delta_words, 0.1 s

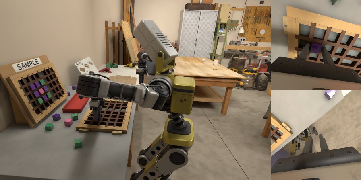R 62 405 1281, 1 100 -1, 48 0 88, 23. L -205 497 867, 0 100 0, 7 0 100, 43. Base. Camera 536, 1 35 94, 100 -3 0

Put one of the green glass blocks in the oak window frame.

L left 2 up 15 near 5 ccw 1 B500500500
